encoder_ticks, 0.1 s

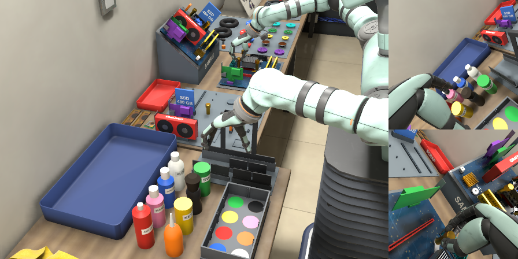R joints 80 88 -75 93 102 -48 26, 602 -384 63, -1 -1 -100, 97 25 -1, 10, tips 13 28 104, 20 49 104, 5 51 105. L joints 70 128 -46 123 -90 66 -173, 424 407 234, -6 0 -100, -100 -1 6, 81, tips 13 10 103, 18 -89 104, 3 -90 105. Torso joints 158. Base. Camera 216 1151 841, 30 -76 -58, -94 -34 -4
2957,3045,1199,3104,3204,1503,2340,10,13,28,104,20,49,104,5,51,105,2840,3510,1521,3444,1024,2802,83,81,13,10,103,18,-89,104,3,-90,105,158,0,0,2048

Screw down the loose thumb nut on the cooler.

3002,3029,1158,3171,2979,1370,2866,0,14,43,98,19,44,102,4,44,102,2840,3509,1521,3444,1024,2802,83,81,13,10,103,18,-89,104,3,-90,105,158,0,0,2048
